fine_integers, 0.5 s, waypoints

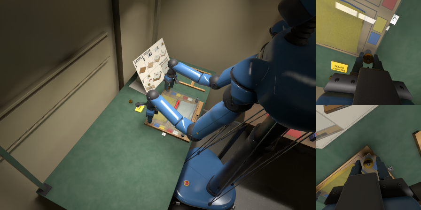R 587 -134 46, -1 0 -100, -21 -98 0, 45. L 493 196 45, 0 0 -100, -45 90 0, 29. Base. Camera 44 812 1069, 36 -55 -75, -77 -63 9
58722,-13444,4566,31217,-3354,-111,4533,49267,19641,4499,7192,-30574,17,2938,0,0,0

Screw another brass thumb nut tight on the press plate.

58729,-13436,4561,31210,-3338,-121,4533,49283,19651,4470,6971,-30623,17,4538,13,-1,0
